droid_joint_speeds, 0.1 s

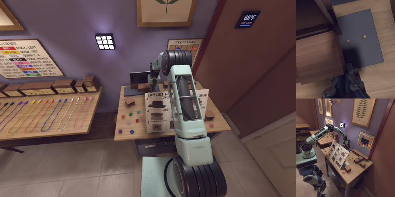R joints -8 56 3 72 -4 40 2, 692 115 59, 20 4 -98, 18 -98 0, 2. Torso joints 421. Base. Camera -1 137 706, 67 2 -74, 3 -100 0

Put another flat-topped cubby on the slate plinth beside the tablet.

[-0.01, 0.02, 0.00, -0.01, 0.00, -0.01, 0.01, 1.00, 0.000, 0.000, 0.000, 0.00]
